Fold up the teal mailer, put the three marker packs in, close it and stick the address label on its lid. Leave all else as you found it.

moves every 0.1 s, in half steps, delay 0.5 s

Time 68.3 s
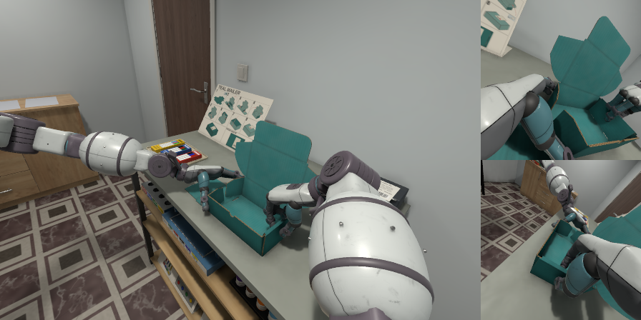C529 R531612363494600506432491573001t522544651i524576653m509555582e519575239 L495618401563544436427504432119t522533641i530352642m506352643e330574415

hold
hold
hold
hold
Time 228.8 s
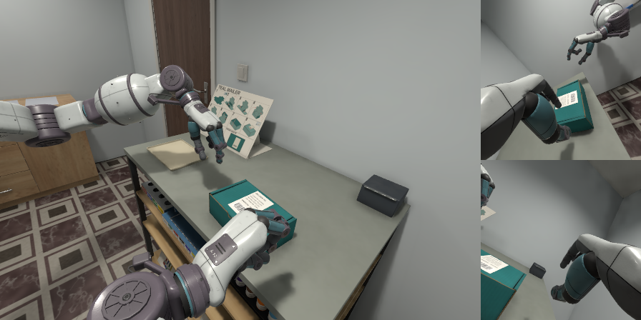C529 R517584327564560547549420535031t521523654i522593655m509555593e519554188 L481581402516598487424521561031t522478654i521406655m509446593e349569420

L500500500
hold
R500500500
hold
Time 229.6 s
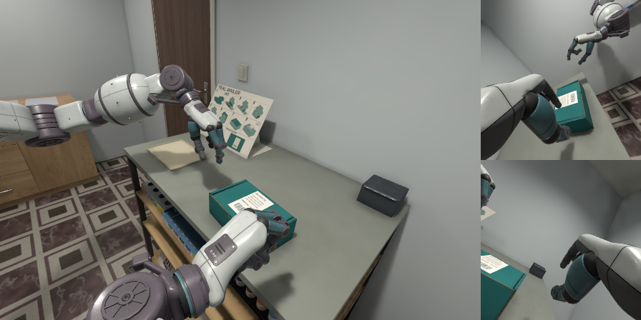C529 R517584327565560547549420535031t521523654i522593655m509555593e519554188 L480581403516598487424520561031t522478654i521406655m509446593e349569420

hold
hold
hold
hold
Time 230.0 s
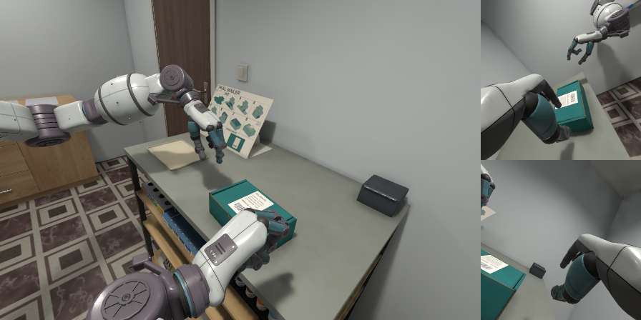C529 R517584327565560547549420535031t521523654i522593655m509555593e519554188 L481581403516598487424520561031t522478654i521406655m509446593e349569420

done
